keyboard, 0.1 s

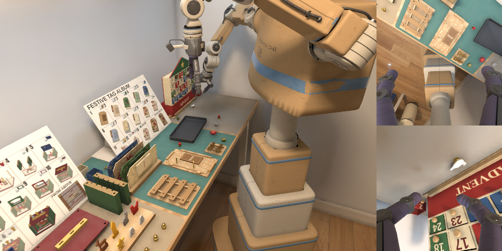R 40 585 1451, -30 88 37, -90 -13 -41, 55, tips 0 -36 146, 0 35 147. L 8 299 828, 0 100 0, -14 0 99, 126, tips 0 75 146, 0 -74 147. Base. Camera 679, -2 49 87, 100 5 0

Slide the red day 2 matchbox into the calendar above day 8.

R> d15 f1 w19 k2 e4 j2 x1 L> d1
